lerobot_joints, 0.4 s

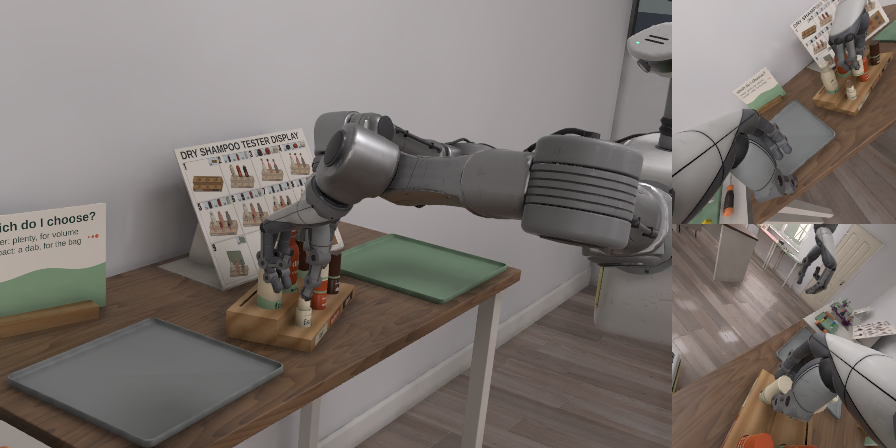R joints 72 27 -50 95 91 -76 -21, 607 86 988, -1 -1 -100, -12 99 0, 19, tips 16 32 134, 26 68 135, 7 68 135, -11 47 60. L joints 78 111 -79 139 79 -47 41, 502 399 1053, -1 0 -100, -97 25 1, 31, tips 15 -27 134, 26 -74 135, 7 -74 135, -11 -44 71. Torso joints 679. Base. Camera -22 1462 1497, 39 -88 -28, -90 -42 7
{"right_j1.pos": 72.5, "right_j2.pos": 27.1, "right_j3.pos": -49.9, "right_j4.pos": 94.7, "right_j5.pos": 90.9, "right_j6.pos": -75.8, "right_j7.pos": -21.2, "right_grip.pos": 19, "right_thumb_x.pos": 15.6, "right_thumb_y.pos": 32.4, "right_thumb_z.pos": 134.1, "right_index_x.pos": 25.5, "right_index_y.pos": 67.7, "right_index_z.pos": 135.3, "right_middle_x.pos": 7.2, "right_middle_y.pos": 68.3, "right_middle_z.pos": 135.4, "right_ring_x.pos": -10.6, "right_ring_y.pos": 47.0, "right_ring_z.pos": 60.0, "left_j1.pos": 78.0, "left_j2.pos": 111.1, "left_j3.pos": -78.5, "left_j4.pos": 138.9, "left_j5.pos": 78.6, "left_j6.pos": -46.6, "left_j7.pos": 40.9, "left_grip.pos": 30, "left_thumb_x.pos": 14.7, "left_thumb_y.pos": -27.1, "left_thumb_z.pos": 133.7, "left_index_x.pos": 25.6, "left_index_y.pos": -74.2, "left_index_z.pos": 134.9, "left_middle_x.pos": 6.8, "left_middle_y.pos": -73.9, "left_middle_z.pos": 134.9, "left_ring_x.pos": -10.6, "left_ring_y.pos": -43.7, "left_ring_z.pos": 71.3, "t1.pos": 678.7, "forward.pos": 0.0, "left.pos": 0.0, "turn_left.pos": 0.0}

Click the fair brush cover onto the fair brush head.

{"right_j1.pos": 75.0, "right_j2.pos": 22.9, "right_j3.pos": -50.4, "right_j4.pos": 88.9, "right_j5.pos": 90.2, "right_j6.pos": -75.4, "right_j7.pos": -22.4, "right_grip.pos": 4, "right_thumb_x.pos": 15.6, "right_thumb_y.pos": 51.4, "right_thumb_z.pos": 128.1, "right_index_x.pos": 23.7, "right_index_y.pos": 57.6, "right_index_z.pos": 132.2, "right_middle_x.pos": 6.9, "right_middle_y.pos": 58.7, "right_middle_z.pos": 131.9, "right_ring_x.pos": -10.6, "right_ring_y.pos": 47.1, "right_ring_z.pos": 60.0, "left_j1.pos": 78.1, "left_j2.pos": 111.1, "left_j3.pos": -78.5, "left_j4.pos": 138.9, "left_j5.pos": 78.6, "left_j6.pos": -46.5, "left_j7.pos": 41.0, "left_grip.pos": 30, "left_thumb_x.pos": 14.3, "left_thumb_y.pos": -27.2, "left_thumb_z.pos": 133.7, "left_index_x.pos": 25.5, "left_index_y.pos": -74.2, "left_index_z.pos": 134.9, "left_middle_x.pos": 6.8, "left_middle_y.pos": -73.9, "left_middle_z.pos": 134.9, "left_ring_x.pos": -10.6, "left_ring_y.pos": -43.7, "left_ring_z.pos": 70.8, "t1.pos": 678.7, "forward.pos": 0.0, "left.pos": 0.0, "turn_left.pos": 0.0}
